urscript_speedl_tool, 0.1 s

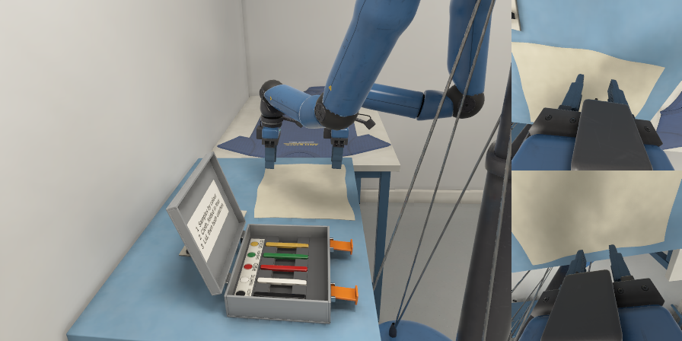R 219 492 1138, -7 100 1, 15 0 99, 45. L 15 490 1168, -8 100 1, 15 0 99, 47. Base. Camera 579, -3 41 91, 100 7 0

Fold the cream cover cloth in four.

speedl(in_tool([-0.008, 0.002, 0.129, 0.01, -0.20, 0.04]), a=5) # right
rq_move(126) # right
speedl(in_tool([-0.007, 0.004, 0.136, 0.01, -0.18, 0.05]), a=5) # left
rq_move(120) # left
set_base([0.000, 0.000, 0.00])
